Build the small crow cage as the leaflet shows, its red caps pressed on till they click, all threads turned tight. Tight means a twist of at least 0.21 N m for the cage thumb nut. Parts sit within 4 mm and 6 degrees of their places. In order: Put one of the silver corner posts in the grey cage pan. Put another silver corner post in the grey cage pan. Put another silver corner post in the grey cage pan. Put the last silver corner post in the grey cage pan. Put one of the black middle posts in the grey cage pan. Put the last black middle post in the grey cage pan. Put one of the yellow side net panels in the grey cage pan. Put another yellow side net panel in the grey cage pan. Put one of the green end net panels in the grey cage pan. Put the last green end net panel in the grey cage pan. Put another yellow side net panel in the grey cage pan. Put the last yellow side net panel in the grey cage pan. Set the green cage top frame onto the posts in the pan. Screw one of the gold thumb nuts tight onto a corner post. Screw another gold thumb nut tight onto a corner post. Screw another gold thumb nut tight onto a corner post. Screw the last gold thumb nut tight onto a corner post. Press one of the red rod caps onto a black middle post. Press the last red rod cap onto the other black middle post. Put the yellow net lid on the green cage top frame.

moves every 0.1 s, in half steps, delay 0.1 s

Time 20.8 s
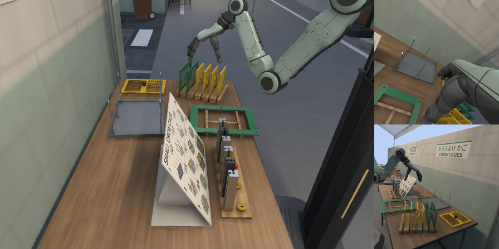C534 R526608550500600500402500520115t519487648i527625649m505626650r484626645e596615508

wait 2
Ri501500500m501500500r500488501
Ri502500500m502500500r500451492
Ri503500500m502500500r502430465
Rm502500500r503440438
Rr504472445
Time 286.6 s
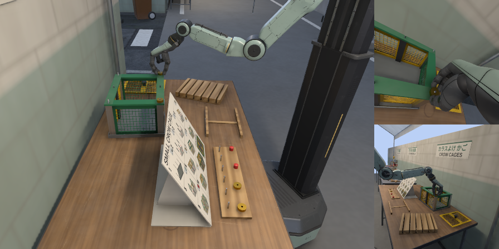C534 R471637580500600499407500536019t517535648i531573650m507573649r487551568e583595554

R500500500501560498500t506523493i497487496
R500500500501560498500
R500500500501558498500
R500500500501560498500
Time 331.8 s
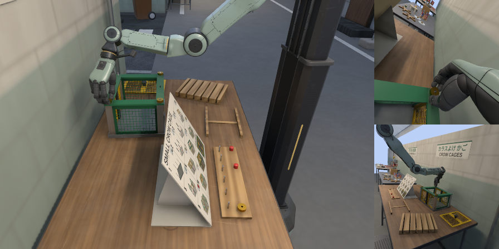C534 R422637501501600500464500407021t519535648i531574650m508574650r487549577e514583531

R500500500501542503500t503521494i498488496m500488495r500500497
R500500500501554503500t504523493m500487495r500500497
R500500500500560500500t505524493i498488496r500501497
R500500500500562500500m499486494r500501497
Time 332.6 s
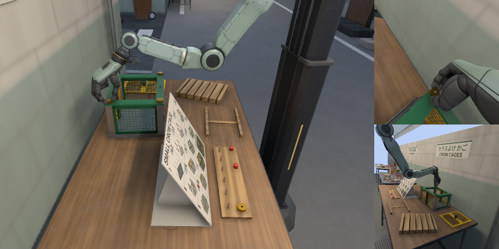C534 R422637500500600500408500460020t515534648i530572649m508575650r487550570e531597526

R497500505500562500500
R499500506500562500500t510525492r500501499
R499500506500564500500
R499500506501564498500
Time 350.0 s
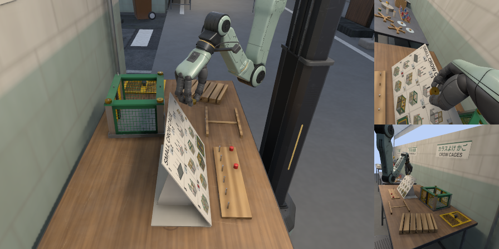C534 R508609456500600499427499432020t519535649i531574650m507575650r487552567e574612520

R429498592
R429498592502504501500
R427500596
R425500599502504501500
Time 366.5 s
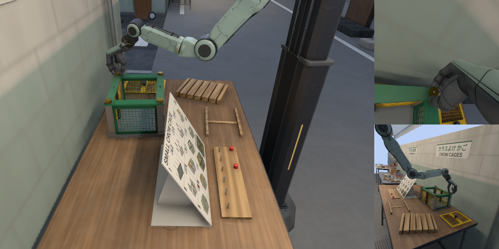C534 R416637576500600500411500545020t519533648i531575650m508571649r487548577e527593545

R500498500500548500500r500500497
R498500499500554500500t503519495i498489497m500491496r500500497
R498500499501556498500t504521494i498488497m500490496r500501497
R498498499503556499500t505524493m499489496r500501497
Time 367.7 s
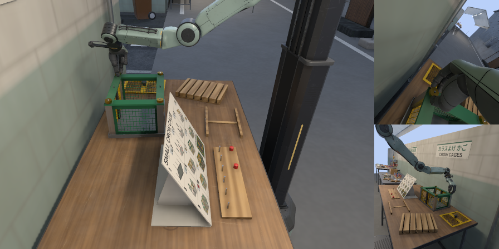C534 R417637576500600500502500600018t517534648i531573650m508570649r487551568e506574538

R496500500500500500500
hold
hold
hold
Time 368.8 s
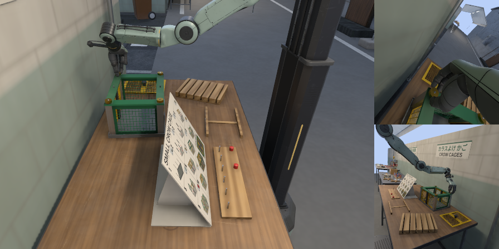C534 R416637576500600500504500600023t516531648i531574650m508572650r486552567e505573538

R496502498498478499500t501496500i500505500m500505500r500500501
R499504497497456501500t502492500i500509500m500513499r500498505
R501502498499442502500t502494500m500514499r500499506
R503500499500434500500t502498500m500510499r500499506
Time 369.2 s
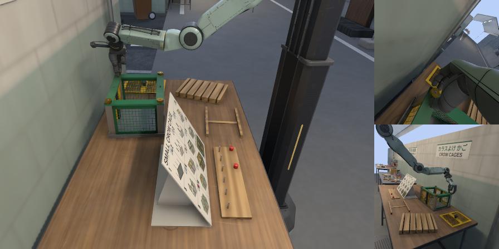C534 R416637576500600499481501598036t518526649i531581650m508581650r486551570e510579538

R502500501500430500500t501502500m500502500r501499506
R502502501499430502500t501503500m500498500r501499505
R502502501499432502500r501498505
R500500500499434502500r500499503
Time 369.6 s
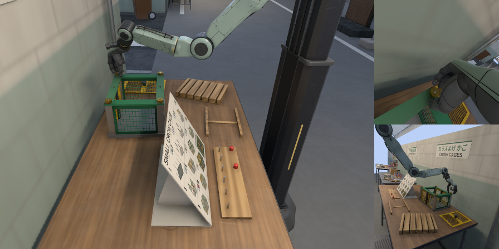C534 R416637576501600500434501575039t519527649i531584650m508585649r487550577e522590541

R500500500499436502500t500501500
R500502500500438500500
R499500502498438499500
R500500500497438501500
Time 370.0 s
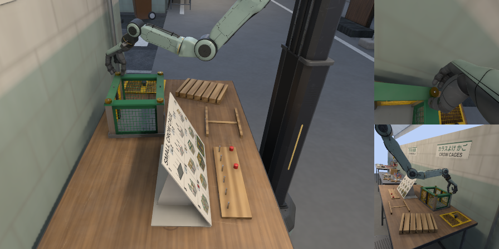C534 R416637576501600501406500535037t519528648i531584650m508585649r487549580e527593546

R500500500497438501500
R499500502498442499500
R499500502498454499500
R500500500497474501500
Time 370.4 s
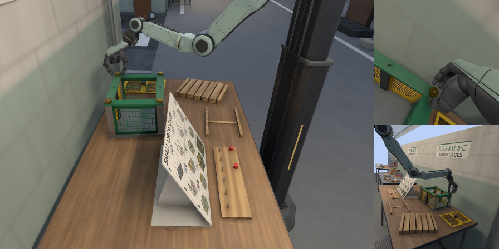C534 R416637576501600501400501491037t519528648i531584650m508585649r487549580e526590552

hold
hold
R501500498500500500500
hold
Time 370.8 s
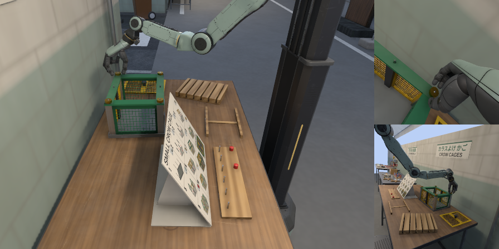C534 R416637576500600500401500483037t519528648i531584650m508585649r487549580e524589555

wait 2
Rt500501500i499497500m500499501
Rt500504500i499494500m500496501
hold
Rt500504500i500494500m500494500
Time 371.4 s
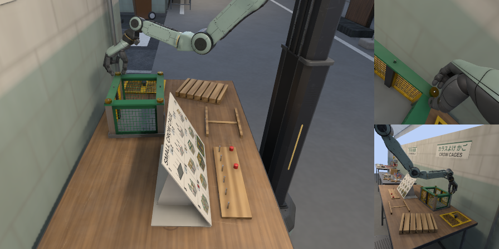C534 R416637576500600500401500483034t519529649i531581650m508584650r487549580e524589554

Rt500504500i500494500m500494500
Rt500504500i500494500m500494500
Rt500499500i500499499m500494499
Ri500500499m500494499
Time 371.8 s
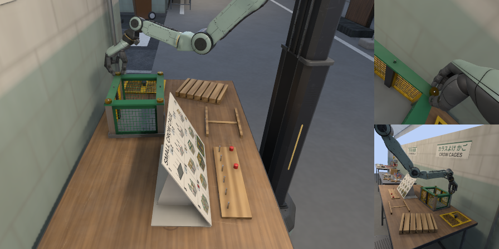C534 R416637576500600500401500483024t519533649i531575651m508576650r487549580e524589554

Rt500501499i500497499m500499499
Rt501511498i499492499m500496498r500500498
Rt501516496i499490498m500494497r500500496
Rt501518496i498490497m500492497
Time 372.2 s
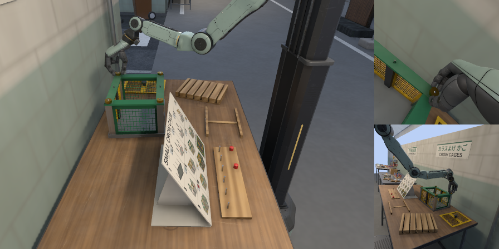C534 R416637576500600500401500483022t519533648i531574650m508574650r487549579e524589554

R502500501500504500500t502518496i498490497r500500496
R500500500501520498500i498489497m499492497r500500497
R500500500501536498500r500500497
R500500500500550500500t502517495r500501497
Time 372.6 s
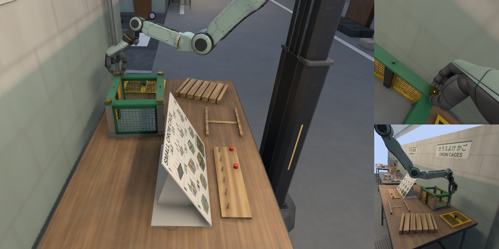C534 R416637576501600500401501490020t519535649i531573650m508573649r487549574e525590553

R502500501502558501500
R500500500502560501500t503520494i498488496m500492497r500501497
R500500500500558500500t503521493m500491496r500501497
R500500500501552498500t504522493i497487495m500490496r500501497
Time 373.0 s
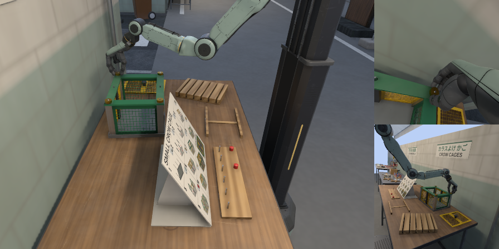C534 R416637576500600500405500531019t518535648i531573651m507573649r487550571e528593547

R500500500501542498500t506523493i497487495r500501498
R500500500500522500500t507524492i497486495m500489495r500501499
Ri497487495
R501500503501502498500t508525492
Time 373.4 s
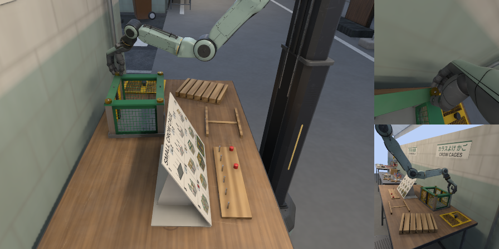C534 R416637576500600499418500557018t516535648i532572650m508573649r487551568e526593544

hold
hold
hold
Rt509525492i497486495
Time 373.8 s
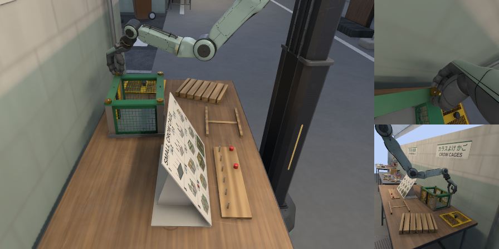C534 R416637576501600500418501558019t516535648i532572650m508573649r487551568e526593544

hold
hold
R500500500501516503500
R500500500501530503500
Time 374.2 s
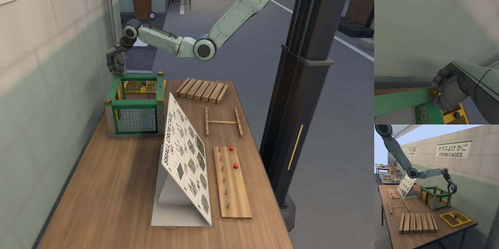C534 R416637576501600500419501559019t517535648i532572650m508572649r487551568e526593544

R500500500500534500500
R500500500500532500500t510525492
R500500500500520500500
R500500500500508500500
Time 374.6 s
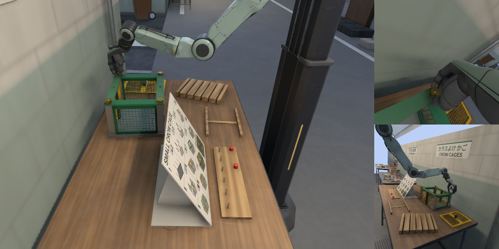C534 R416637576499600500435500576019t516535648i532572650m508573649r487551568e524591541

hold
Rt512525492
hold
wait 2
R500500500501516498500t513526492i496485495
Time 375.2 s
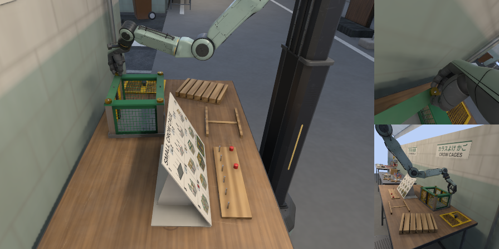C534 R416637576499600500436500577019t517535648i532572650m508573649r487551568e523591541

R500500500501532498500
R500500500501536498500
R500500500500534500500
R500500500500522500500t514526491i496485494
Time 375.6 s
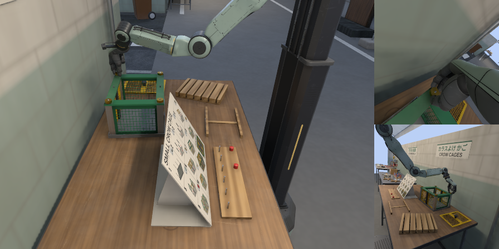C534 R416637576500600500453500588019t517535648i532572650m508573649r487551568e520588540

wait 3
Rt515527491m499489496
hold
hold
R498500499500516500500
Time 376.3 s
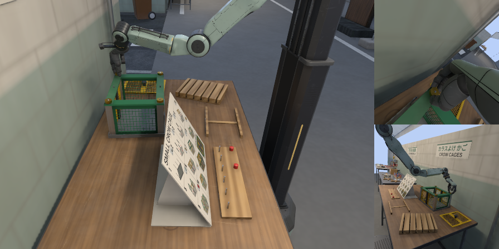C534 R416637576500600500458500591019t517534648i530573650m508573650r487551568e518587539

R498500499500530500500
R498500499500536500500
R498500499500534500500
R498500499500522500500
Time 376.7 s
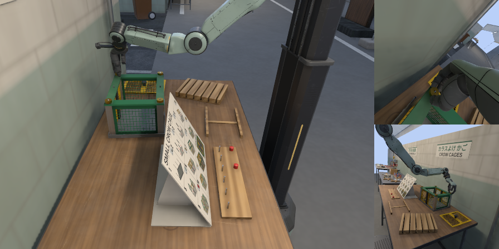C534 R416637576500600500474500596019t517534648i530573650m508572650r487551568e514583538

R498500499500510500500
hold
hold
hold
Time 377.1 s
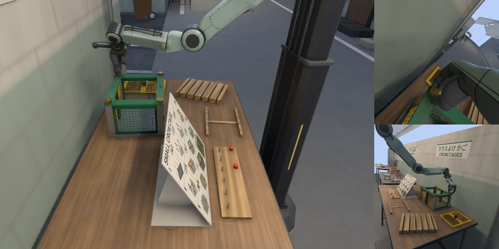C534 R416637576500600500482500598019t516535648i530573650m508573650r487551568e512581538

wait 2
R498498499t509514497i499492498m499495498
Rt499500500i500499500m500499500
R496498498t500499500i500501500m500501500
R498498499
Rt502500500i499501500m500501500
R498498499500498500500t502499500i500501500
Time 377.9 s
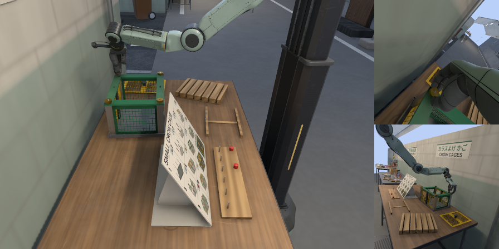C534 R416637576500600500483500599023t514532648i531574650m508575650r487551568e511580538

R498500499500478500500t502496500i500505500m500505500r500500501
R501502498500456500500t504492500i500510499m500511499r500498505
R503504499497444501500t503494500r500499506
R502500501499436502500t502498500i500505500m500505500r500499506
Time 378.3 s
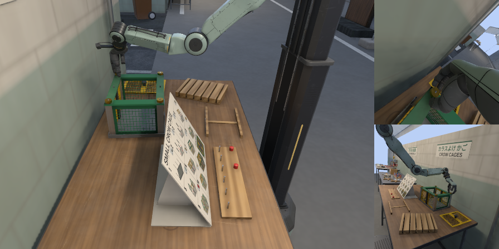C534 R416637576500600500461500592036t518527649i530581650m508582650r487550571e515585538

R502500501500434500500t501502500r500499506
R502502501500434500500m500499500r500499505
R499500502499434502500r500499504
R500500500499436502500
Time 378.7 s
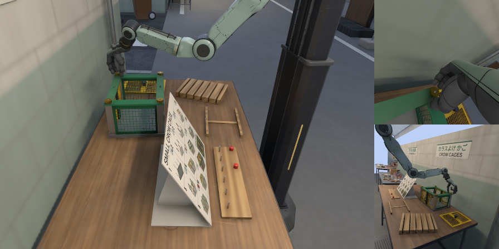C534 R416637576501600500421500562038t519527648i530584650m508585650r487549578e525592542

R500500500499438502500
R500500500497438501500
R500500500498438499500
R499500502498442499500
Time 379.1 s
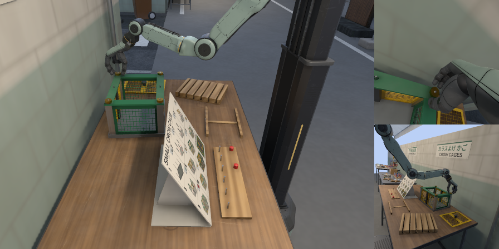C534 R416637576500600500402500519038t519528648i530584650m508585650r487549579e528593548

R499500502497446501500
R502500501497462501500
hold
R501500498500498500500
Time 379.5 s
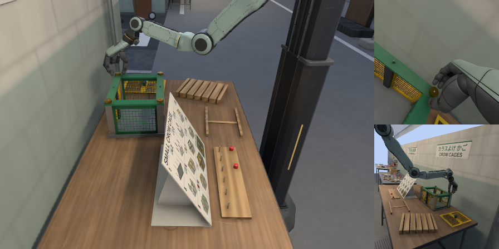C534 R416637576500600500401500485038t519528648i530584650m508585650r487549579e525589554

hold
hold
hold
hold
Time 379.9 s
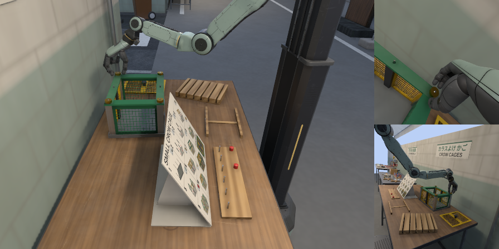C534 R416637576500600500401500485038t519528648i530584650m508585650r487549579e525589554

Rt500502500i500497500m500498500
Rt500504500i500494500m500495500
Rt500504500
Rt500504500i500494500m500495500
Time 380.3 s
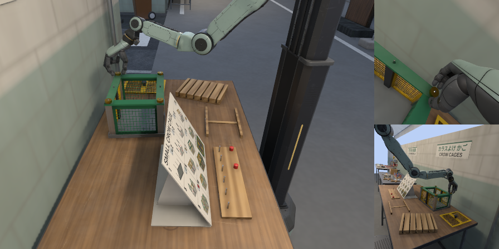C534 R416637576500600500401500485032t519530648i530580650m508581650r487549579e525589554

Rt500504500i500494500m500495500
Rt500504500i500494500m500495500
Rt500499500i500494500m500495500
Ri500499499m500495500
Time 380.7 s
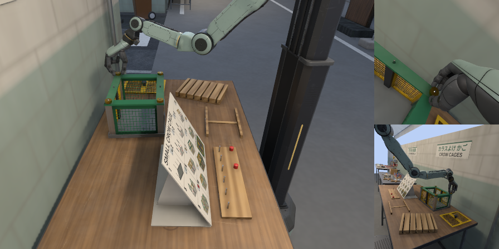C534 R416637576500600500401500485024t519533649i531575651m508576650r487549579e525589554

Rt501508498i499495498m500498499
Rt502519496i499491497m500495497r500500497
Rt502525493i498488497m499492496
Rt502522493r500500496
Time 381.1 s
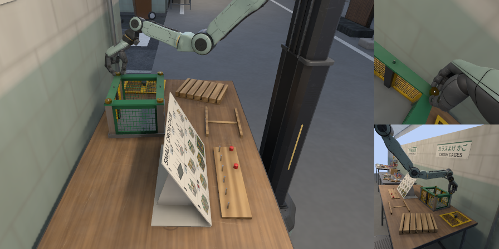C534 R416637576500600500401500485021t520534649i531574650m508575650r487549578e525589554

R500500500500504500500t502522493i498487496m499490496r500500497
R500500500500520500500t502522493r500500497
R500500500500538500500t502523493i498486495r500500497
R500500500500552500500m500489496r500501497
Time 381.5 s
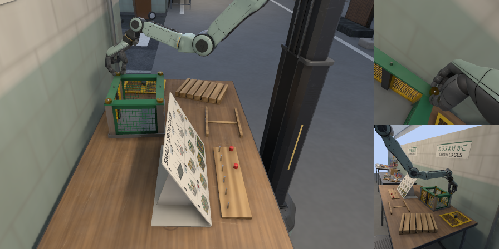C534 R416637576500600500400500496020t518535648i531573650m508574649r487549574e526590553

R500500500501558498500r500501497
R499500502501560498500t507523493r500501497
R499500502500558500500t510524493m499488495r500501497
R501498503500552500500
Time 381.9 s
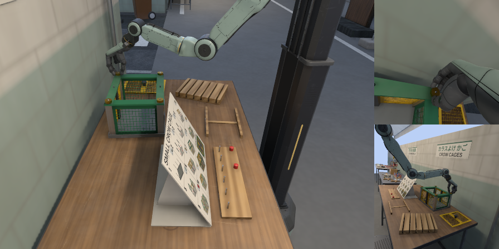C534 R416637575500600499408501538017t512536647i532570649m508575650r487550570e528593547

R502498505501540498500t514524492m499487494r500501498
R502500505503522499500
Rt517524493m500485494r500501499
R501498507500504500500
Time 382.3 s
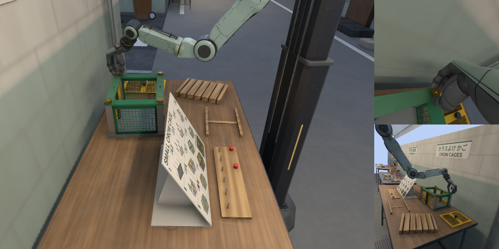C534 R416637575500600500419500558017t511537647i532569649m507576650r487551568e526593543

Rt518524493
hold
Rt519525492m499485493
hold
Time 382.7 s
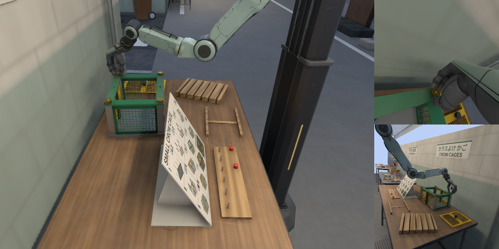C534 R416637575500600500419500558017t512536647i532569649m508576650r487552567e526593543

Rt519526492
hold
hold
R502498505t513517496i497493498m499490496
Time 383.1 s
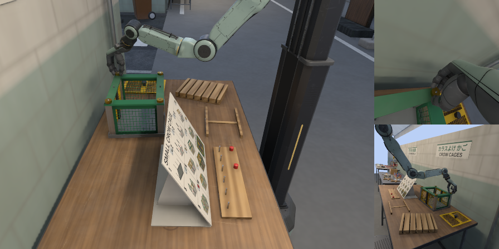C534 R416637575500600500419500558018t514536648i532569649m508575650r487552567e526593543

R502496505t503504499i499498499m500498499
Rt500499500i500500499m500501500
Ri500501500
Rt501499500
R503498504498498499500i499500500m500501500
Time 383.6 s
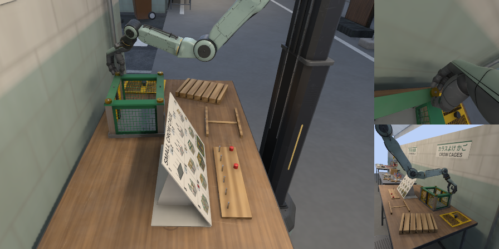C534 R416637576500600500419500559022t513533648i533572650m508577650r487552567e526593543

R502500501501482498500t500497500i499502499m500504500
R500502500501464498500t503494500i500509499m500507500r500498504
R499502497500452500500t504494500i500512499m500507500r500499506
R501502498500444500500t505497500i499511500m500504500r500499506
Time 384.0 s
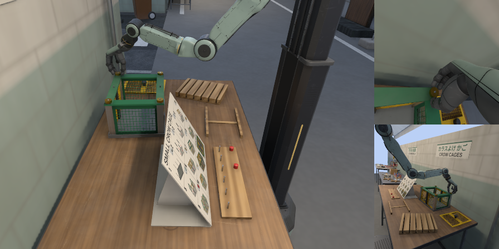C534 R416637576501600500410501543032t515529648i532578649m508582650r487550569e527593545

R502500501500440500500t503500501i498504501r500499507
R499500502497440501500r500499506
R499498502497448501500i499498500r500499505
R499500502500458500500t501500500
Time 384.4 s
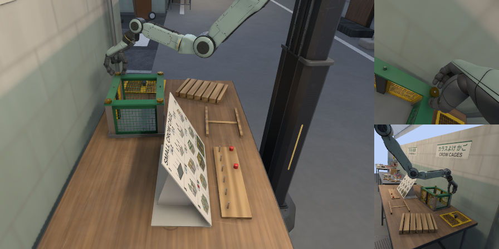C534 R416637576501600500400501501038t518528649i531585650m508584650r487549578e527592551

R500500500500474500500i500499500
hold
hold
hold
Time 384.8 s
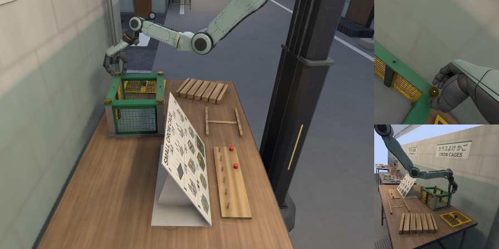C534 R416637576501600501401501485037t519528649i530584650m508584650r487549579e525589554

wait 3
Rt500504500i500497500m500497500
Rt500505500i500495500m500495500
Rt500505500i500495500m500495500
Rt500505500i500495500m500495500
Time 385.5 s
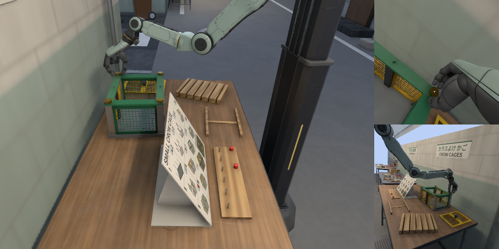C534 R416637576501600500401501485032t519531649i530581650m508582650r487549579e525589554

Rt500499500i500495500m500495500
Rt500499500i500495500m500495500
Ri500495500m500495500
Ri500499500m500495500
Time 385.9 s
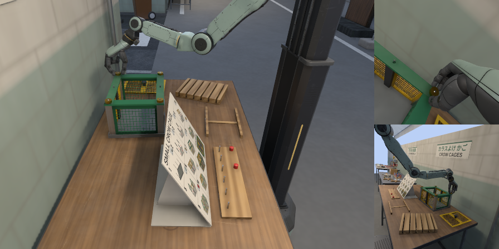C534 R416637576501600500401501485025t519531649i531576650m508575650r487549579e525589554

Rt500506499i500497499m500498499
Rt501516496i499493498m500495497r500500498
Rt502524493i498489496m499491495r500500496
Rt502518495i499491497m499492496
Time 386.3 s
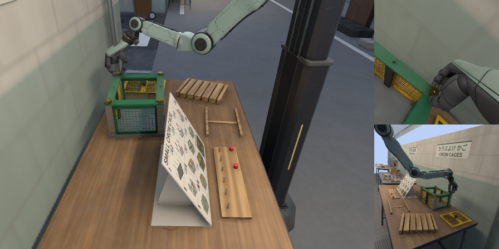C534 R416637576501600500401501485021t519533648i531574650m508574650r487549578e524589554

R500498500499510502500t502518496i499490497m499491497r500500497
R500498500499526502500t502518495r500500497
R500498500499542502500t503519495i498490497r500500497
R500498500500554500500t504520495m500490496r500500497
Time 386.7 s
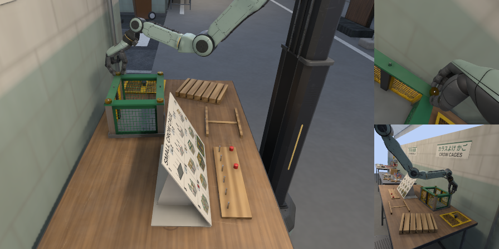C534 R416637576500600500400500498020t517534648i531573650m507574650r487549574e526591553

R500500500500560500500t505520494r500501497
R500500500500560500500t507521494i498490497m500489495r500501497
R500498500500556500500t508522494m500488495r500501497
R501498503501550498500t510524493i497490497m499486494
